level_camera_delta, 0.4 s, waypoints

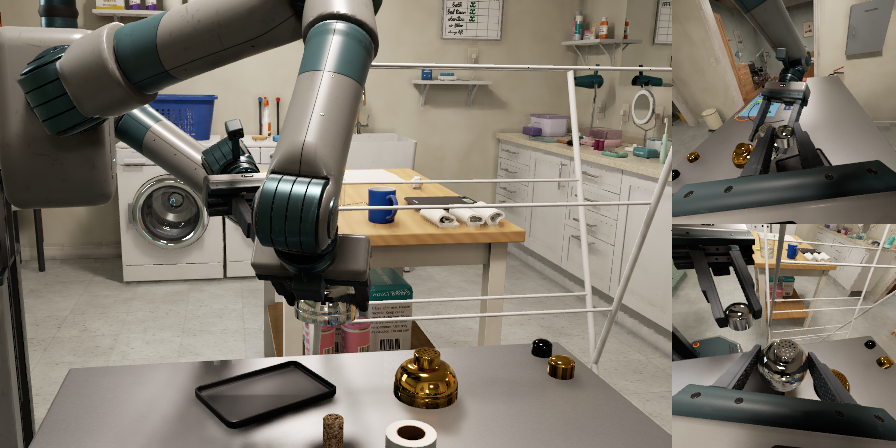R -7 292 834, 12 61 79, 99 1 -15, 84. L -74 222 864, 40 29 -87, -91 0 -41, 35. Camera 418, 0 22 97, 100 -1 0

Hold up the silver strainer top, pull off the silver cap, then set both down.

R643508455500484499490 L498544476500502500490
